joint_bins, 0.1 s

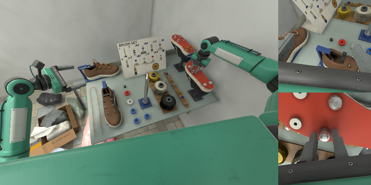R joints 65 62 -74 79 79 -81 -109, 620 -514 194, 1 0 -100, -82 -58 -1, 27. L joints 10 35 2 124 74 -70 137, 550 230 353, 55 -71 -44, -83 -47 -29, 110. Torso joints 787. Base. Camera 124 -14 765, 54 -10 -83, -18 -98 0

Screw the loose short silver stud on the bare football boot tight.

129 128 127 128 128 128 83 63 128 128 128 128 128 128 128 255 128 128 128 128
